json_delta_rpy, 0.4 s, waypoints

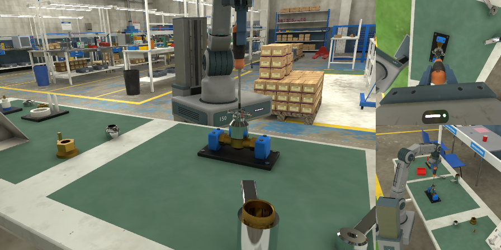R 460 -252 304, 2 2 -100, 70 -71 0, 31. Base. Camera 964 -731 325, -80 51 -32, 54 84 -4

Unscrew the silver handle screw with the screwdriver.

{"arm": {"position": {"x": 0.0, "y": 0.3, "z": -5.8}, "rotation": {"roll": -0.4, "pitch": 0.0, "yaw": 32.3}, "grip": 0.19}, "base": {"forward": -0.2, "left": 0.0, "turn_left": 0.0}}
